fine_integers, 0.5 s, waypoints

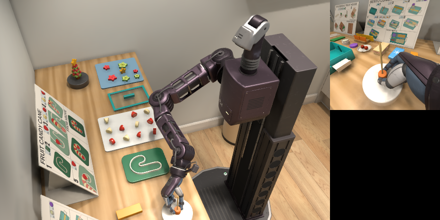R 416 297 908, -14 64 -75, 98 21 0, 9, tips 12 24 104, 13 54 105, 5 38 53, -9 36 47, -18 35 43. Base. Camera 619 842 1968, -20 -69 -70, -96 28 0
41564,29738,90779,-15847,-19574,-5932,937,1208,2387,10410,1261,5394,10539,541,3773,5307,-882,3592,4698,-1841,3542,4283,0,0,0

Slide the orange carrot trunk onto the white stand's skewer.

41545,29680,90742,-15858,-19575,-5923,1331,1217,2037,10428,1258,5732,10546,539,3779,5306,-897,3608,4665,-1808,3547,4295,-7,-12,-1
